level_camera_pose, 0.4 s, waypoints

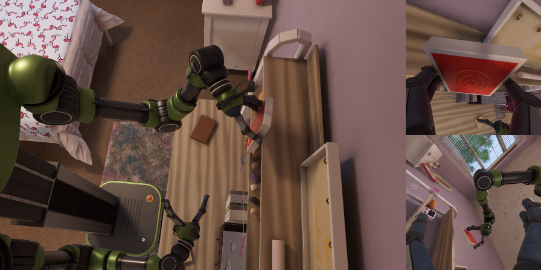R -57 1073 159, -6 -23 97, -80 -57 -18, 126, tips 0 -90 136, 12 89 138, -12 88 137. L 163 786 331, 74 57 -35, -19 -32 -93, 104, tips 0 59 147, 12 -62 147, -12 -63 148. Camera 1539, 0 94 35, 100 0 0
R486768290494477597420443482126t500500500i500500500m500500500 L541696333574557465481468407104t500500500i500500500m500500500

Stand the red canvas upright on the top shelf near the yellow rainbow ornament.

R483771285501480598421439488126t500499500 L555696329587549489489496401089t500488501i500508501m500515502
